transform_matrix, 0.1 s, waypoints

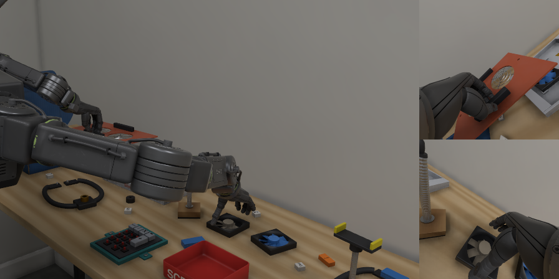R 577 -257 35, -1 25 -97, 99 16 3, 81, tips 13 -14 102, 18 89 104, 3 91 104, -11 91 101, -24 94 82. L 466 270 135, 18 2 -98, -97 -18 -19, 6, tips 12 -30 104, 17 -48 105, 3 -48 106, -11 -48 102, -23 -44 92. Base. Camera -202 -1167 629, 59 75 -31, 79 -61 3
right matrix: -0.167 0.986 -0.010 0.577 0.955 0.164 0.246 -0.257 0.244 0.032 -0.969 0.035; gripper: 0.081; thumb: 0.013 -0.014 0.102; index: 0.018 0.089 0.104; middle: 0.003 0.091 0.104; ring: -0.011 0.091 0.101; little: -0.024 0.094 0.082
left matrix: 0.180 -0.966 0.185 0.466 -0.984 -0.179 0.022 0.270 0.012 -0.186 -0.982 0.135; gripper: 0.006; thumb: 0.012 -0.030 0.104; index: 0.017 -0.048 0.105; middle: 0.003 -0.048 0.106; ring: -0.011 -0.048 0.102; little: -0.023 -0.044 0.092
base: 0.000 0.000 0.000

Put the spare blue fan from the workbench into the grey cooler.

right matrix: 0.023 0.982 0.189 0.604 0.993 -0.044 0.112 -0.353 0.118 0.185 -0.976 0.075; gripper: 0.080; thumb: 0.012 -0.019 0.099; index: 0.018 0.097 0.099; middle: 0.003 0.098 0.101; ring: -0.011 0.098 0.097; little: -0.024 0.096 0.080
left matrix: 0.180 -0.966 0.188 0.465 -0.984 -0.179 0.022 0.271 0.013 -0.189 -0.982 0.135; gripper: 0.000; thumb: 0.015 -0.065 0.083; index: 0.016 -0.023 0.091; middle: 0.004 -0.034 0.099; ring: -0.010 -0.043 0.101; little: -0.023 -0.045 0.092
base: 0.000 0.000 -0.001
